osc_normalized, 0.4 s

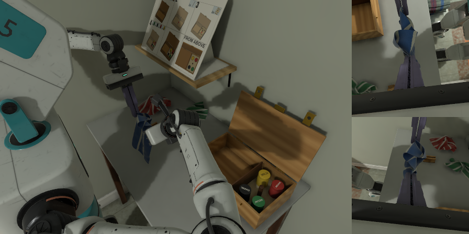R 388 -3 265, -1 73 -69, 100 1 0, 2. L 390 127 271, -1 -34 -94, -100 2 0, 2. Base. Camera 143 -538 818, 41 65 -64, 82 -58 -5

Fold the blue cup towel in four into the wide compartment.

[0.008, -0.013, 0.018, -0.029, 0.003, 0.000, 1.00, 0.002, 0.004, 0.001, 0.000, -0.001, 0.037, 0.99, 0.000, 0.000, 0.000]
